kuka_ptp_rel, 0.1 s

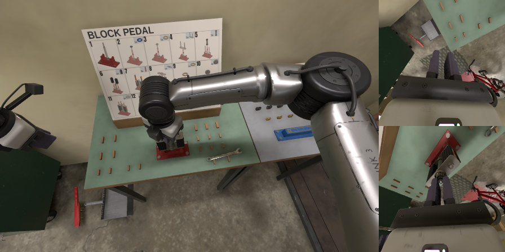R joints 96 14 -98 101 94 -83 124, 461 26 151, 0 0 -100, -62 -79 0, 9. L joints 109 69 -105 115 96 -79 5, 470 345 203, 13 -11 -98, -65 -76 0, 15. Torso joints 273. Base. Head -8 60. Camera 225 -10 606, 49 -7 -87, -14 -99 0

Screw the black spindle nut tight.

R: PTP_REL {A1 0.02, A2 -0.14, A3 -0.37, A4 -0.40, A5 0.29, A6 0.52, A7 11.80}
R: GRIP(7.3)
L: PTP_REL {A1 -0.18, A2 0.02, A3 -0.10, A4 0.08, A5 -0.18, A6 0.22, A7 0.06}
SET_torso({t1 1.9})
